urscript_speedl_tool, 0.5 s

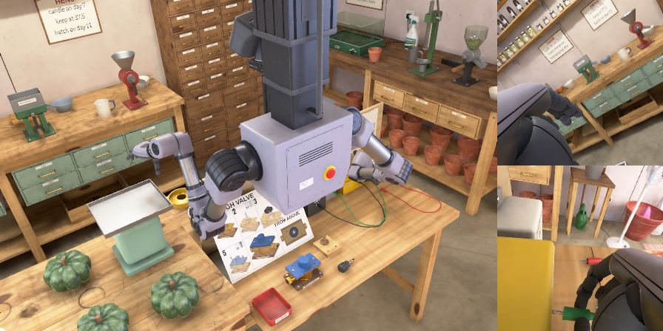R 494 1243 1683, -16 93 35, 98 11 16, 0, tips 14 36 107, 22 55 109, 5 45 62, -12 43 56, -28 40 51. L -453 846 1349, -25 93 25, 68 36 -64, 96, tips 15 12 123, 26 -105 124, 5 -106 125, -16 -106 122, -40 -102 103. Base. Camera 2066, -4 55 83, 100 8 0

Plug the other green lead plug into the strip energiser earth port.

speedl(in_tool([0.023, -0.021, 0.001, 0.00, 0.00, 0.00]), a=5) # right
rq_move(255) # right
set_thumb([-0.001, 0.009, -0.007]) # right
set_index([0.000, -0.011, -0.008]) # right
set_middle([0.000, 0.000, 0.000]) # right
set_ring([0.000, 0.000, 0.000]) # right
set_little([0.000, 0.000, 0.000]) # right
speedl(in_tool([0.000, 0.000, 0.000, 0.00, 0.00, 0.00]), a=5) # left
rq_move(0) # left
set_thumb([0.000, 0.000, 0.000]) # left
set_index([0.000, 0.000, 0.000]) # left
set_middle([0.000, 0.000, 0.000]) # left
set_ring([0.000, 0.000, 0.000]) # left
set_little([0.000, 0.000, 0.000]) # left
set_base([0.000, 0.000, -0.002])
